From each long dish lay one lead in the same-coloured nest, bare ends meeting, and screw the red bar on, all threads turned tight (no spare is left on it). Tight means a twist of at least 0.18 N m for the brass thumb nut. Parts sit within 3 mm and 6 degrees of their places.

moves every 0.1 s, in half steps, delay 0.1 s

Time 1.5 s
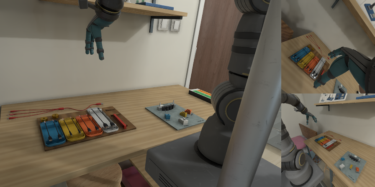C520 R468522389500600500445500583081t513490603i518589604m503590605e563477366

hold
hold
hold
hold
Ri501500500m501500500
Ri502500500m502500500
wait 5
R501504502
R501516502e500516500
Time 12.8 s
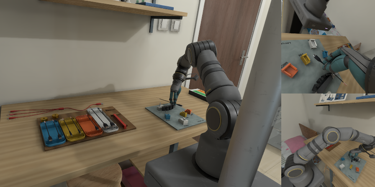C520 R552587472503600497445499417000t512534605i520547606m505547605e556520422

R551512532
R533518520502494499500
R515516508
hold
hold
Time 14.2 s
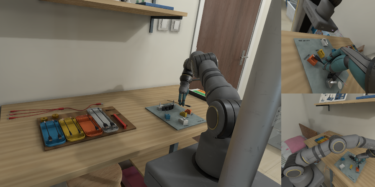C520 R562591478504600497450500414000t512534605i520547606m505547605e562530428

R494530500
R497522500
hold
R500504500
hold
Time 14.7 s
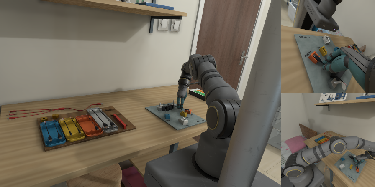C520 R561596478504600497451500413000t512534605i520547606m505547605e561532429

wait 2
Rt501501500
Rt500499500i500499500m500499500
Ri500501500m500501500
Rt500498500i500502500m500502500
Rt500498500i500503500m500503500
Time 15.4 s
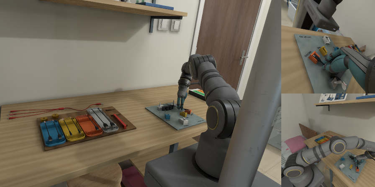C520 R561596478504600497451500413002t512533605i520547606m505547605e561532429

Rt500497500i500504500m500504500
Rt500496500
Rm500501500
hold
hold
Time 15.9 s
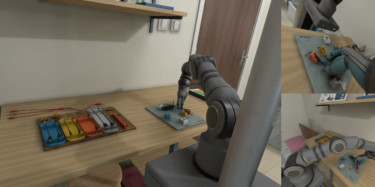C520 R561596478504600497451500413010t512529605i520551606m506551605e561532429

hold
Ri500499499
R502492499
R504482499
R513476497501500502500
R525480495503502503500
R535488491504502505500
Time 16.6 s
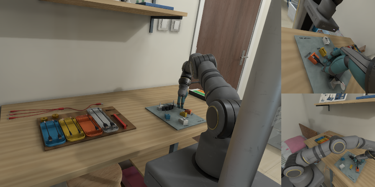C520 R562594478504600497451500413010t512528605i520550605m505550605e562531428

R541492489504502505500e525474489
R538500489504502505500e529478491
R528510492e527488495
R519514494503500503500
hold
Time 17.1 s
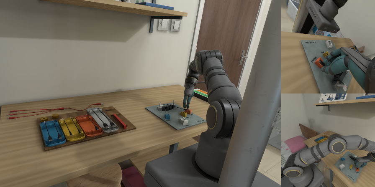C520 R568593476501600500450500414010t512528605i520550605m505550605e566526426

hold
hold
hold
Ri500501501m500501500
R500490500
R500466500500502500500
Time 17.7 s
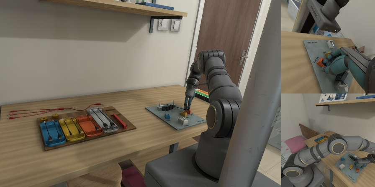C520 R570594476500600501450501414010t512528605i520550605m505550605e567526426

R481452490500506500500
R450452472500508500500
R416468454500510500500
R391482438498512501500
R379492430498512501500
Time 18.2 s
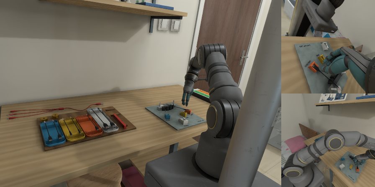C520 R563587473501600501446501416011t512528605i520551606m505551605e565519422

R374498426498514501500
R370500425500514500500
R371500426500514500500
R370498425500512500500
R373498425498512501500e464468452
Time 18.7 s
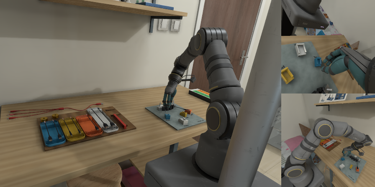C520 R538586459500600501439501421011t512528605i520551606m505551605e557506411

R373500425498512501500
R371500426498514501500
R371500426500514500500
R371500426500514500500
R373500425500512500500
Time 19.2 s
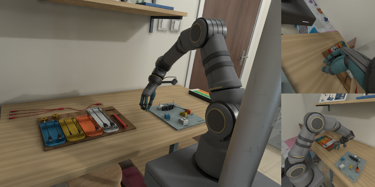C520 R511586444501600500432501427011t512528605i520551606m505551605e550501401

R371498426498512501500
R371498426498514501500
R371500426500514503500
R371500426501514502500
R374500426501512502500
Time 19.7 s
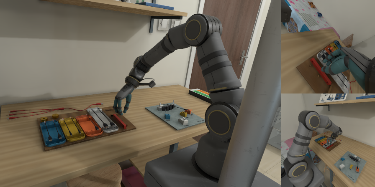C520 R485586430501600500426501433011t512528605i520551606m505551605e544500396

R371500426501512502500
R373500425498514501500
R378500428498514501500e446524480
R385498433500512503500
R397500441500510503500
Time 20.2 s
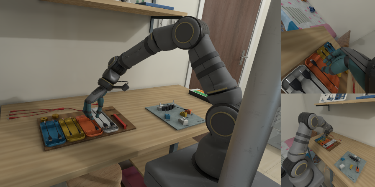C520 R457587414501600500419501441011t512528605i520551606m505551605e532504392

R413502451501510502500
R435508464
R458516475500506500500
R478518487
hold
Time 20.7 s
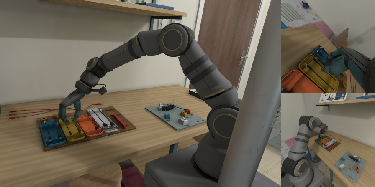C520 R442588406501600501416501445011t512528605i520551606m505551605e526508391

hold
hold
hold
hold
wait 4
R501512502500500503500
